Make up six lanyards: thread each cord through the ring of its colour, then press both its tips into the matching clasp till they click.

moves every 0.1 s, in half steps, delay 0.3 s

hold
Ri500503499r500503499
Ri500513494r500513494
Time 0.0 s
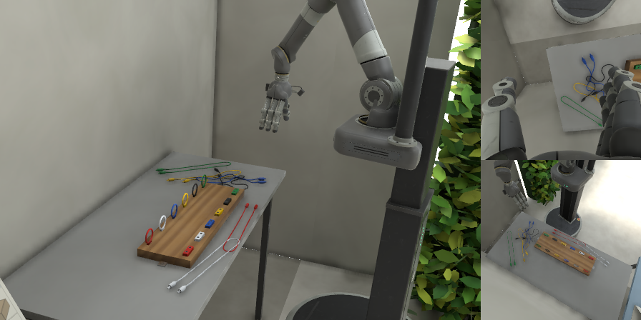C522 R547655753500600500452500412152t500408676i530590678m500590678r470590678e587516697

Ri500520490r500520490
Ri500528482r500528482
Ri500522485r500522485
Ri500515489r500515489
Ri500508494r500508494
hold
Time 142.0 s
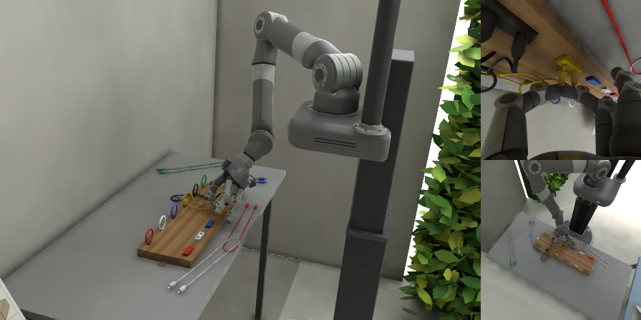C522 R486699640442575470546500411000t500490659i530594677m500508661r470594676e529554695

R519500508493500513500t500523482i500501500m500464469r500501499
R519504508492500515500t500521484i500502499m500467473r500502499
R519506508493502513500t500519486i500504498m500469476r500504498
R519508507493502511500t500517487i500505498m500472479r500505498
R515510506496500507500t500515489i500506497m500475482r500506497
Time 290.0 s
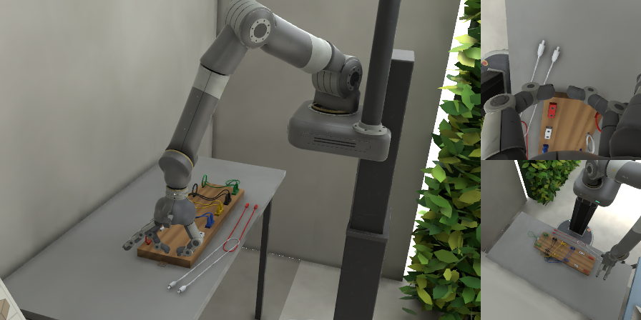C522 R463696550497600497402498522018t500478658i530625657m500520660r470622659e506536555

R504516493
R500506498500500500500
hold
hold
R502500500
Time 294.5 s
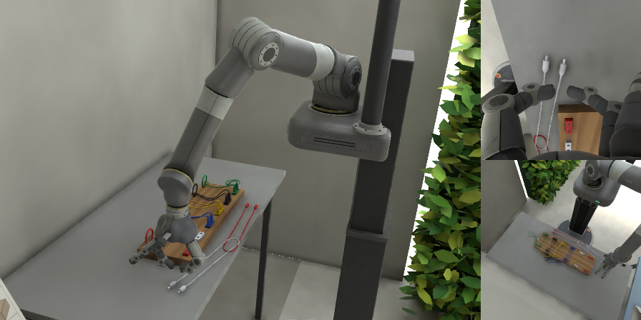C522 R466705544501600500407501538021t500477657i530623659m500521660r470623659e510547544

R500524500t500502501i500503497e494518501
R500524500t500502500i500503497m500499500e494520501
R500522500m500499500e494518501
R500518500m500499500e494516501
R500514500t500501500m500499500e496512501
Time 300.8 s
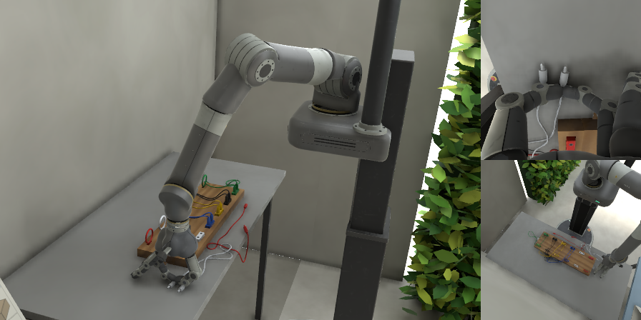C522 R466714544499600500407499538000t500492658i530617664m500511660r470619662e508556543

Rt500507495m500488493
Rt500508495i500501499m500487493r500499501
R502504500r500494504
Rt500509494i500498502m500486492
Ri500496503m500485491r500496503
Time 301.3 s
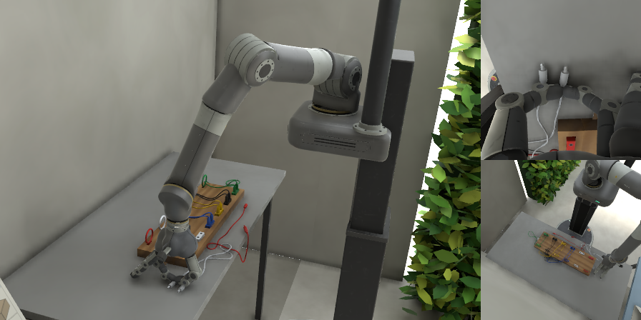C522 R466715544500600500407500538000t500492658i530619662m500511660r470619661e508556543

Rr500494504
Rt500510493i500497502m500484490r500494505
R504506501i500496503m500483490r500493505
Rt500511493i500495504
Ri500494504m500482489r500494504
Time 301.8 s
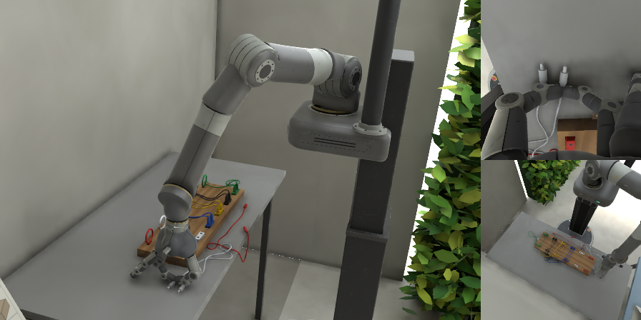C522 R466714544500600500407500538000t500492658i530618662m500511660r470617663e508556543

Rt500512492m500481488r500493505
hold
Ri500493505r500493505
Rt500509494m500485491
R506502501t500507495i500494504m500488493r500495504
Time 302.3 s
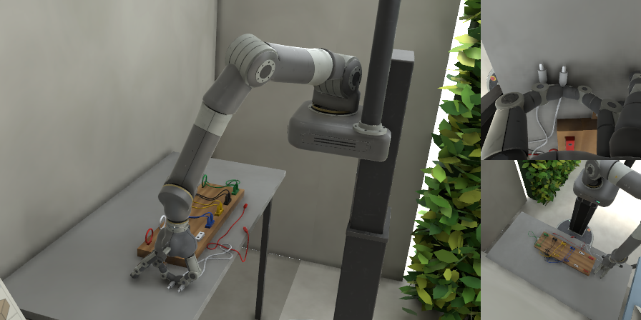C522 R465714544499600501407499538000t500492658i530617663m500511660r470616664e509556543

R506498501t500505497i500496503m500492496r500496503
R504492501497500493500t500503498i500499501m500494497r500499501
R502486500i500501499r500501499
R500478500t500504497i500502499m500493496
R500474500499500496500t500505497m500492496
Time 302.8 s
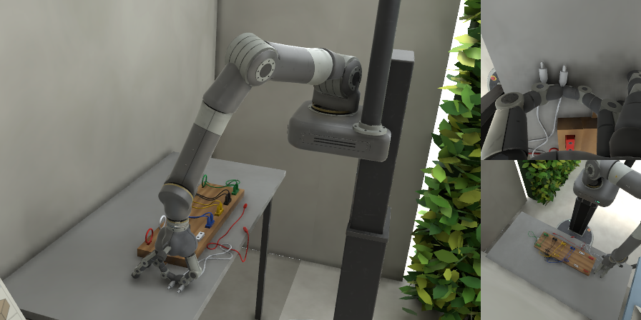C522 R466714544499600500407499538000t500492658i530614665m500511660r470615665e509555543

R500478500m500492495
R500486502t500506496m500491495
R500492500m500490495r500497502
Rt500507496i500499501m500489494r500495503
Rt500507495i500498501r500494504
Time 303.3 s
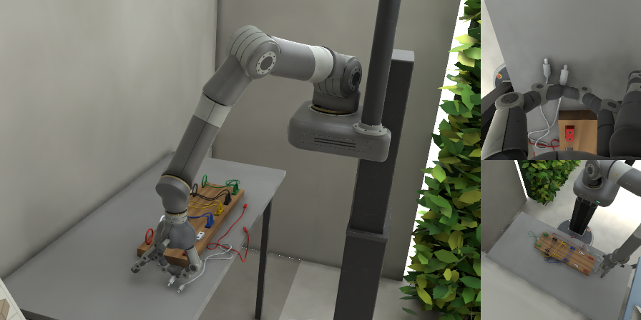C522 R466708544503600499407503538000t500491659i530617664m500511660r470616664e509551544

Rt500508495m500488493r500495504
Ri500498501m500487493r500495503
R492500500500502502500i500495503m500487492r500495503
R484502498501504504500t500509494i500493505m500486492
R472504496503506505500i500492505m500485491r500497502
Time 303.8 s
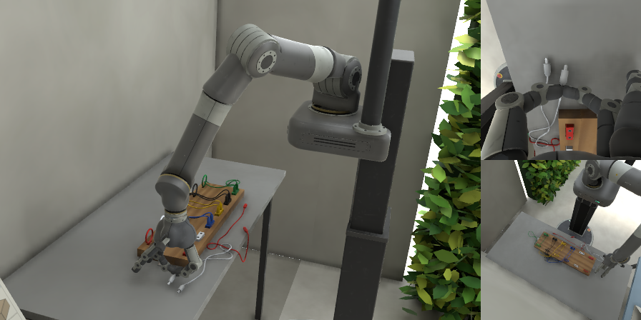C522 R466708544503600499407503538000t500491658i530614666m500511660r470610668e509551544

R463506493503506507500t500510493i500493504r500497502
R458506494504508509500m500484490r500496502
R458506494504508509500t500511493i500495503m500483490r500496502
R463508491503506507500i500496502m500483489
R472514489501504504500t500511492i500496502m500482488r500498501
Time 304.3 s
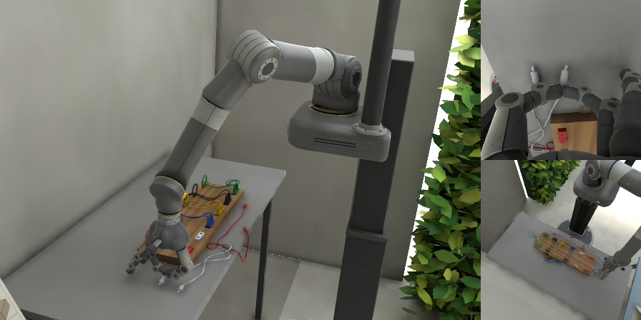C522 R460708543499600501409499541000t500492658i530606671m500510660r470605671e510554542

R480516489t500512492i500496502m500481488r500497502
R491516486i500496502r500496502
R495514488500500502500i500496502m500480487r500496502
R496508493m500481488
R499506496500500500500t500506494i500505497m500487491r500505497
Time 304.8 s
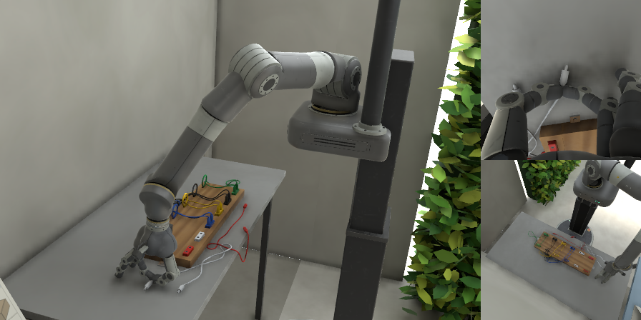C522 R451712541494600503411494546000t500492658i530600674m500510660r470600674e511561539

Rt500495498i500512493m500499497r500511494
Rt500488499i500523485m500508499r500515491
Rt500487500m500510500r500517489
Rt500489501i500515488r500516488
R500498500t500495501m500504501r500512490
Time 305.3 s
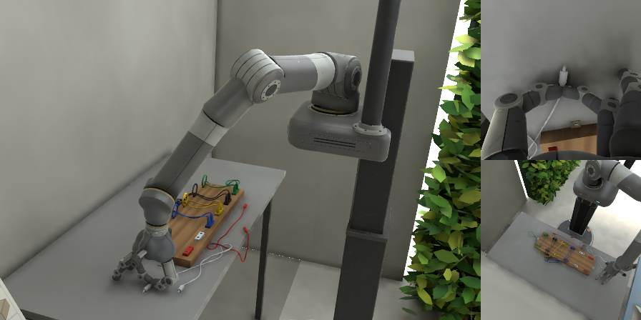C522 R450714539493600504412492546000t500490658i530603672m500510660r470602672e512564538

Ri500504497r500507494
hold
hold
hold
hold
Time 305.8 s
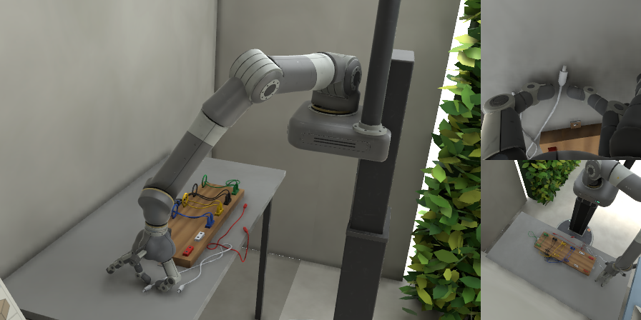C522 R450714539494600504412493546018t500478658i530624657m500519660r470623658e512564538

hold
R500492500499500498500
R500484500
R500474502497500495500
R501466502496500493500
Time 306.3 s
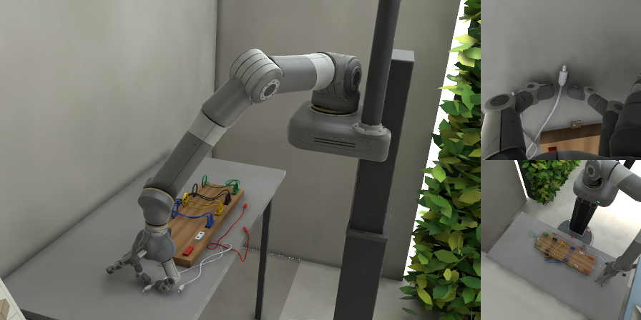C522 R450714539494600503412493546018t500478658i530625657m500519660r470625657e512564538

R503468505497502495500
R508474510499506498500
R516466518500514498500
R524452530500524498500
R533444543500538500500
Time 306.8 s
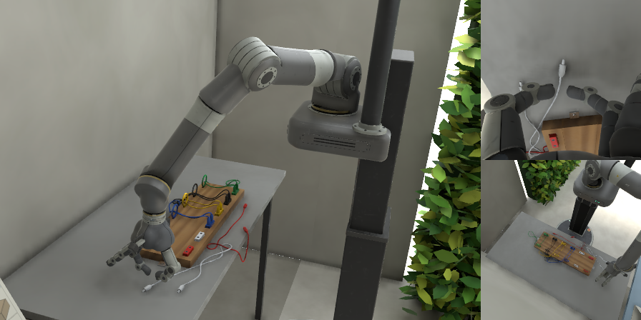C522 R450706540498600501412498547018t500478658i530625657m500519660r470625657e510558541

R541444553500548500500e527444498
R547456561500552498500
R551468563500556498500
R552478568500556498500
R553484570500556498500
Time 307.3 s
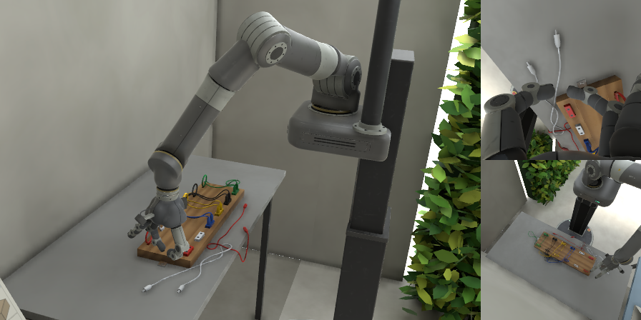C522 R459693551498600501432498574018t500478658i530625657m500519660r470625657e515543542

R555490571500556500500
R555494571500554500500
R555496571500554498500e492486517
R555498573500556498500e490492514
R555500571500556500500
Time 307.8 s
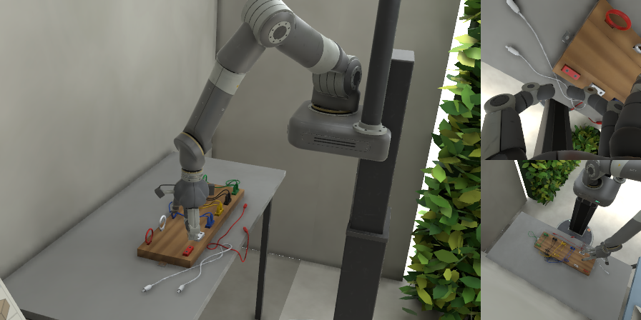C522 R473688568499600501476499597018t500478658i530625657m500519660r470625657e517532546

R555502571500554500500
R555504573500554500500
R555506571500556498500
R556508569500556498500e477522509
R555510571500556500500
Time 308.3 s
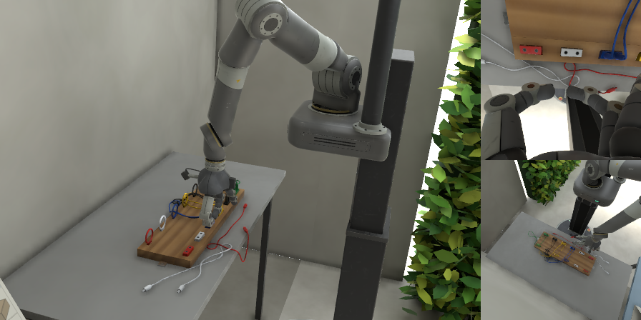C522 R489687589500600500534500594018t500478658i530625657m500519660r470625657e513529552

R554516568500554500500
R552524566500554500500
R549536561500552500500
R544546556500548500500
R536548546500538500500
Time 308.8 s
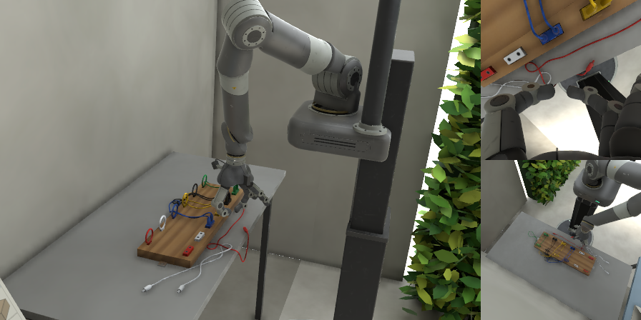C522 R503690607500600500575500567018t500478658i530625657m500519660r470625657e505536556

R527544535500526500500
R517532523502512500500
R509518512502504500500
R505508505
hold
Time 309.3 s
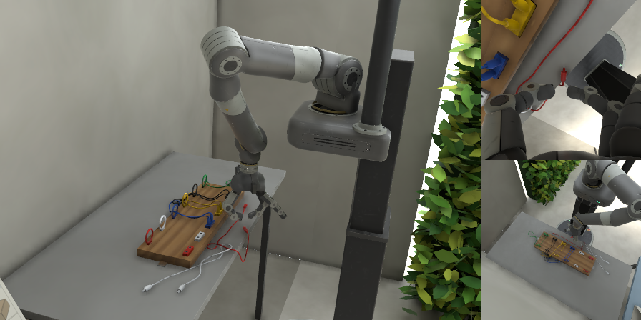C522 R515703622500600500595500531018t500478658i530625657m500519660r470625657e492556564

hold
hold
R499508498500500498500t500499500m500501500
R499518498
R499528498498500500500
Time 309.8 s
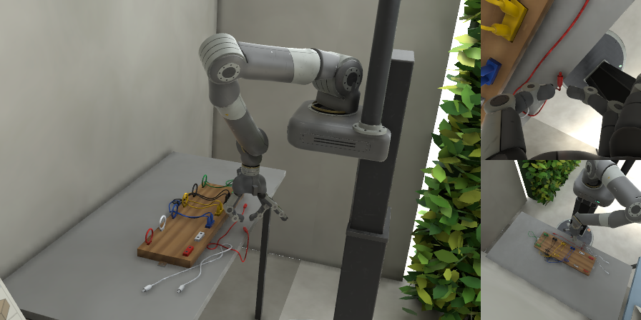C522 R516705623499600500595500530018t500478658i530625657m500519660r470625657e491560564

R497536497498500500500
R498532500
R500524500
R500516500
R500510500
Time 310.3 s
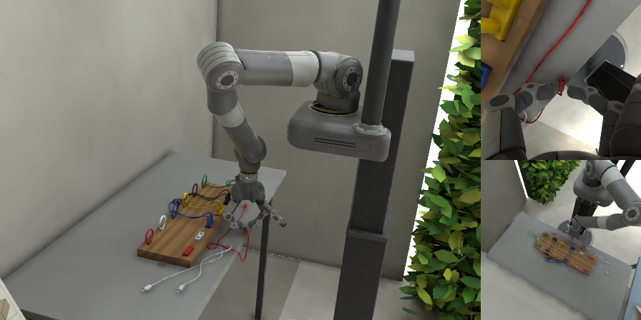C522 R515711622501600500595500530019t500478658i530625657m500520660r470625657e490565565

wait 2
Rt500504500m500496500
Rt500505500m500495500
Rt500505500m500495500
Rt500504500m500495500
Rt500503500
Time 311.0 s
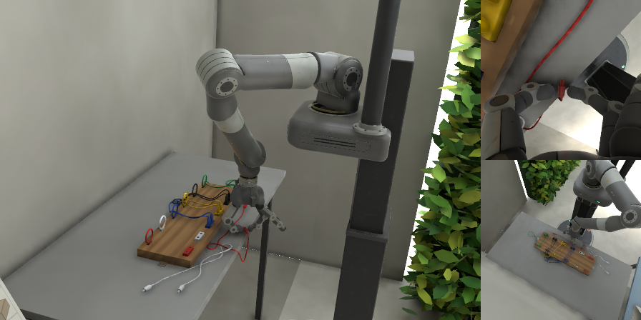C522 R515715622500600500595500530018t500478658i530625657m500520660r470625657e489569565

Rt500501499i500499501m500497498r500499501
Rt500504497i500496503m500492495r500495505
Rt500506495i500492507m500487492r500493506
Rt500507496i500492507r500493506
Rt500507496i500492506m500488494r500492506
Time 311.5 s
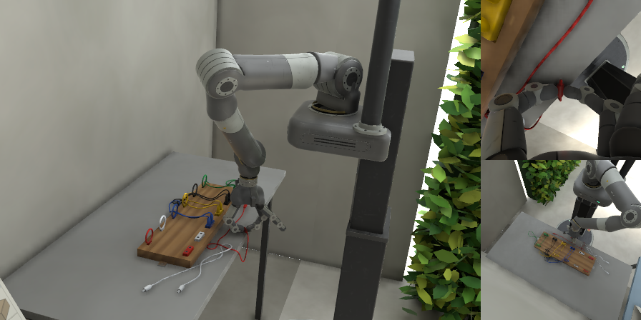C522 R515714622500600500595500530007t500483658i530625657m500514660r470624657e489569565

Ri500492506m500489495r500492506
Ri500492505r500492506
Rt500507497i500492505r500492505
R500492500t500506497i500492505m500491496r500492505
R500484500t500505498i500492505m500492497r500493504
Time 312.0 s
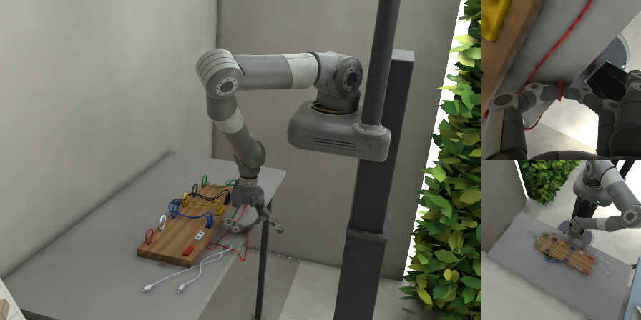C522 R515715622501600500595500530004t500484657i530613666m500511658r470614665e489569565

R500470500t500504498i500493504m500494497r500492504
R500460500t500503499i500496502m500495498
R500462500i500498501m500496498r500494503
R498470501t500502499m500498499
R500484502i500501499r500501499
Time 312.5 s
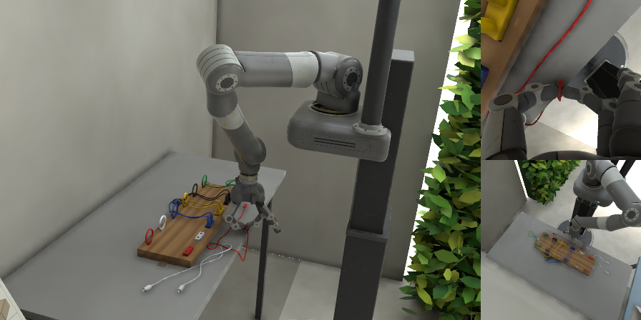C522 R515711622500600500595500530004t500484657i530602674m500512659r470603673e490565565

R500496500t500501499i500504497m500499499r500506497
Ri500507496m500498499r500509495
Rt500502499i500507496m500497499
Rt500503499i500502499m500496498r500502498
R500500500i500496502m500494497r500496502
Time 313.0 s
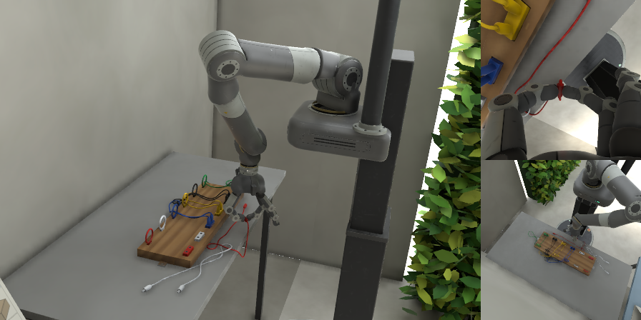C522 R515704622500600500595500530005t500484657i530600674m500512660r470598675e491558565

R499496496500498500500i500494503r500493504
R496492491500496500500t500503499i500494503m500495498
R492486482500490500500i500495502m500496498r500496502
R488480473500484500500t500502499i500498501m500497499r500499500
R484472463500476500500i500503499r500503498
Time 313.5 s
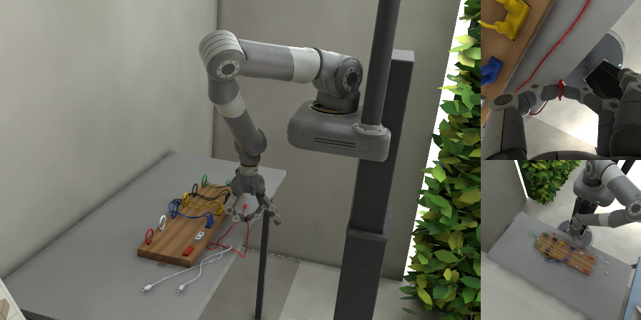C522 R515704622500600500595500530005t500484657i530603672m500512660r470602672e491558565

R480464456500470500500i500507497m500498499r500507496
R474456446500466500500t500501500i500509495r500509495
R472448438500462500500i500509495r500510495
R470440435500458500500i500509494m500498499r500509495
R472434438500456500500i500507495m500499499r500508495
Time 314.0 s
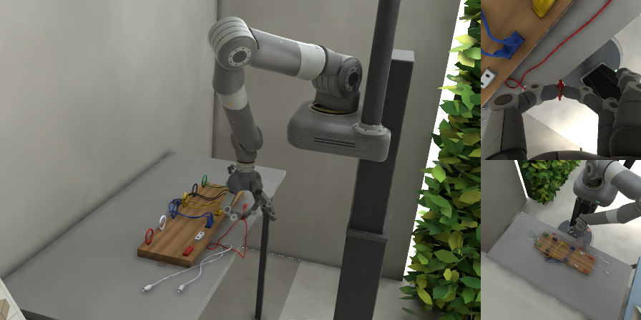C522 R511697613500600500588500547005t500484658i530603673m500512660r470601673e498547558

R472428444498456500500i500506496r500506496
R471424450498456500500t500501499i500505496r500505496e560402533
R473422457500460500500e565414530
R476424462500462500500i500502498m500497499r500501499e571430515
R479422466500462500500t500501500i500505495m500501500r500506496e577442506
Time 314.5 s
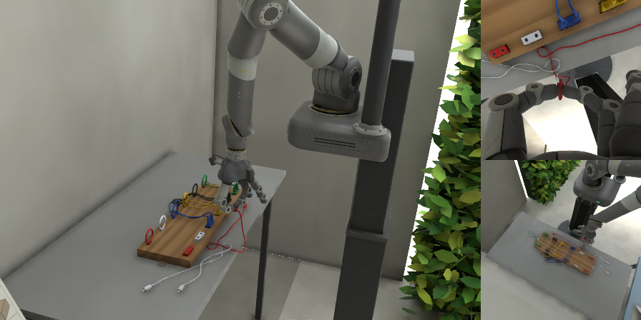C522 R503680596500600500562500578006t500484658i530615665m500513660r470615665e515521558

R479416468500462498500i500507494r500508494e583446507
R478410470500462498500m500502501e583448513
R480408473500462500500i500504497e579452523
R481406475498462500500e575454532
R483404477500462498500e568458543
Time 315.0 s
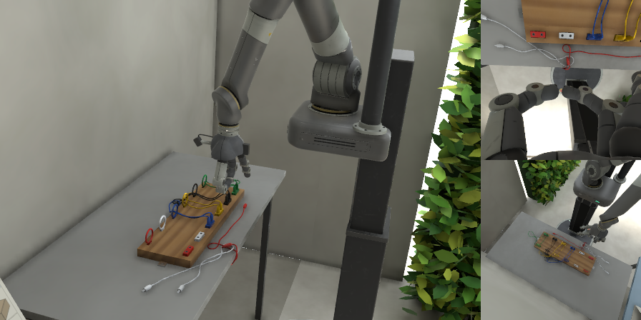C522 R496657586500600500528500596004t500485657i530621660m500512660r470621660e536501562

R484402480500464498500e561460554
R485402484500464498500e552460568
R489400487500466498500e543462586
R492400492500468498500
R495404495500470498500
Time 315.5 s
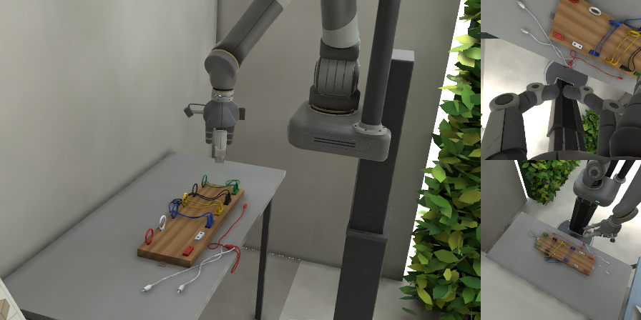C522 R491631579499600499491501600005t500485658i530625657m500513660r470625657e556487574

R499414498500474498500
R498420500501476496500
R496412501502474499500e503498599
R496400499502470499500e515502575
R498394500500470498500e522502546
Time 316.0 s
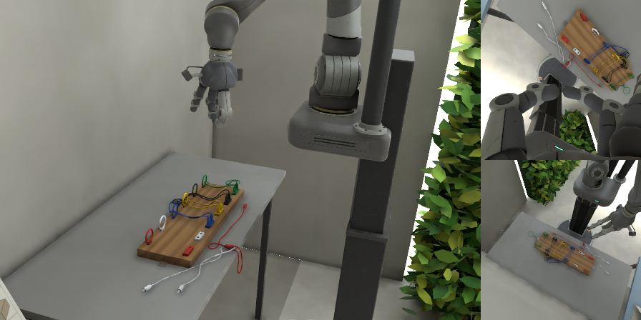C522 R489604576499600499462501592005t500485658i530625657m500513660r470625657e565478604

R500396498500470498500e524500520
R499398498501470496500e521498505
R499398496501468496500e514500503
R499398496501468496500
R499398498501470496500
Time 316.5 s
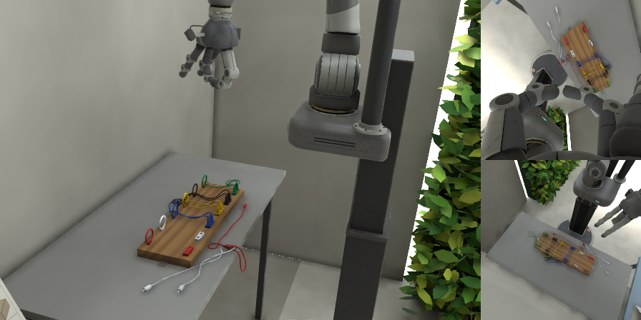C522 R487577576499600499438500578005t500485658i530625657m500513660r470625657e569479625

R497404497500472498500
R497412495500472498500
R499422496503476497500
R501432496503480497500
R501448496500484498500
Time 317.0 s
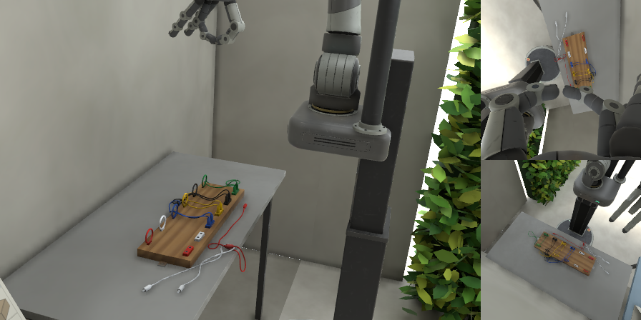C522 R486549576499600499418500557005t500485658i530625657m500513660r470625657e572479627

R500460498500488498500
R500474498500492498500
R499484498500494498500
R500494498
hold
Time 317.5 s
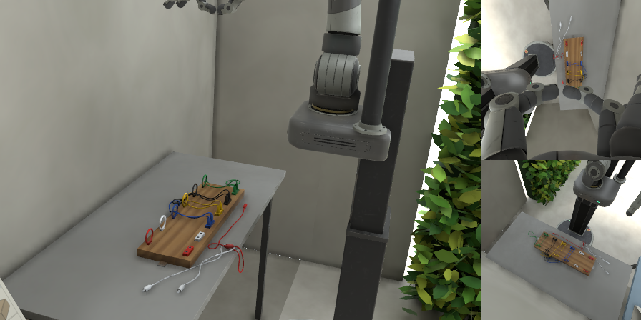C522 R486533575499600500409500542005t500485658i530625657m500513660r470625657e571479624

hold
hold
R500510502500504500500t500496500m500504500
R501524504500508500500t500491500m500509500
R502544511500514500500m500508500
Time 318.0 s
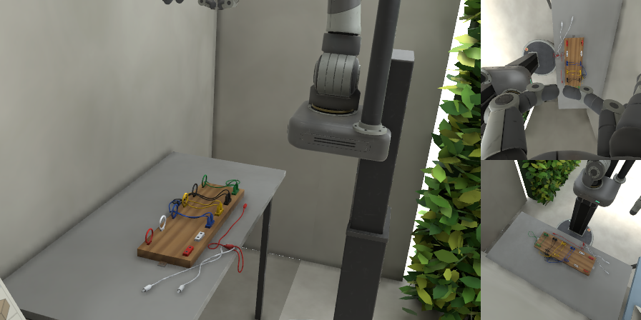C522 R486530575500600500408500539005t500485658i530625657m500513660r470625657e571478622

R502564517500520500500
R503586521498528500500
R503604523498534501500
R504612526500536502500e507502516
R504616528500536500500e502502509
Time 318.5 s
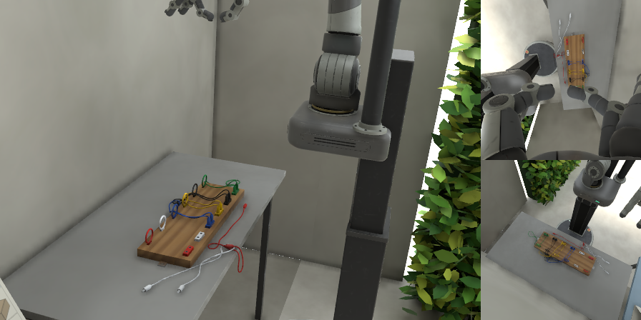C522 R486540577501600500412500548020t500477658i530625657m500521660r470625657e572479625

R504616528500536502500e500500498
R504616528500536502500e497498487
R506616528500536502500e491496477
R507616530500538502500e485498468
R507614532501538502500e477498458
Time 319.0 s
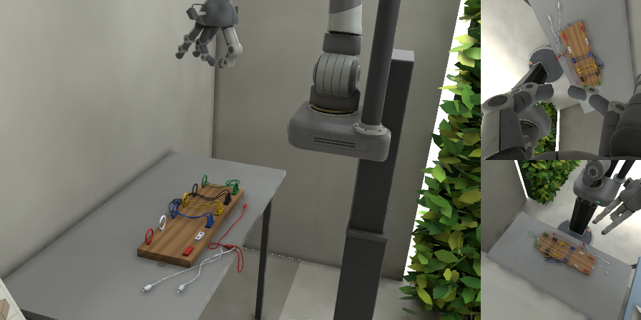C522 R487571585501600500434501575022t500476657i530625657m500522660r470625657e573479626

R508614535501536502500
R510614537500536502500
R511614540500538502500
R512612544500538502500
R514606546501536502500
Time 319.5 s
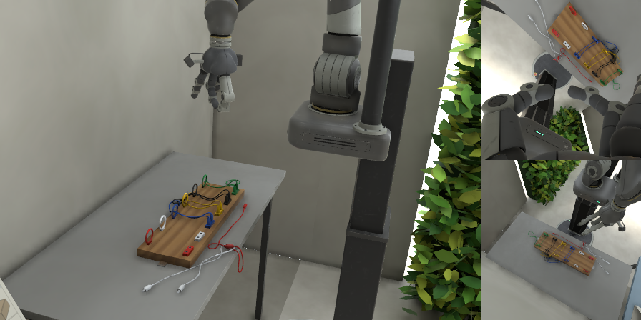C522 R489603593501600500464500593022t500476657i530625657m500522660r470625657e567478614

R515598549501534502500
R517590549500530502500
R519582550500528502500
R521576550500528502500e418536491
R521570548500528502500e419540495
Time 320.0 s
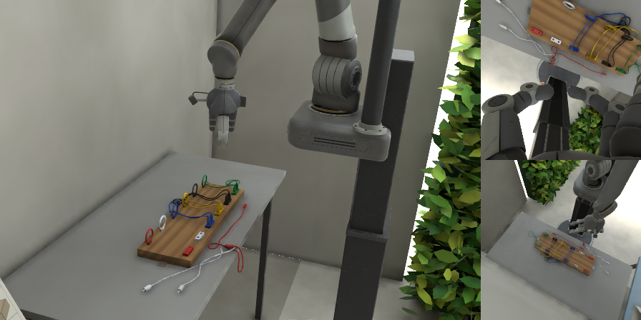C522 R493633605501600500499500600022t500476657i530625657m500522660r470625657e548483593

R522566546502526500500e421542506
R520562546502524500500e426542517
R520560546500524502500e427546522
R520560546500524502500e428548534
R520562546500526500500e425558530
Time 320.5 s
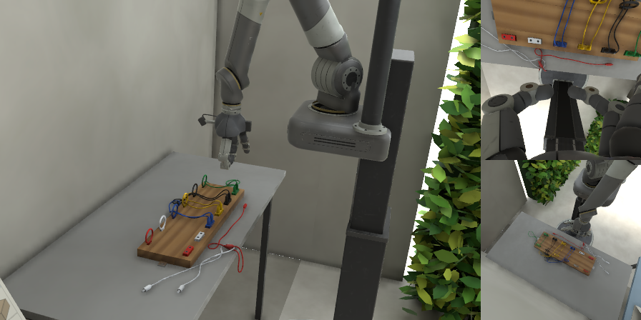C522 R499655618501600500525500597022t500476657i530625657m500522660r470625657e524494591

R520564546500526500500e424570519
R520574548501528502500e422580535
R521586550501532502500e420596545
R521592550500534500500e424610533
R519592543502532500500e435616524
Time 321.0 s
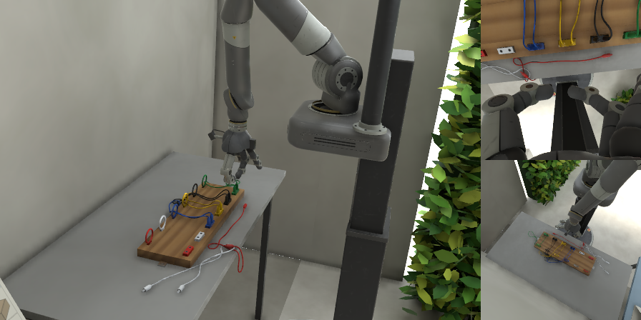C522 R504671630501600499546500589022t500476657i530625657m500522660r470625657e503510598

R515582532501528502500e450604519
R511566525501524502500
R507546516502516500500
R504528507500508500500
R501514502500504500500
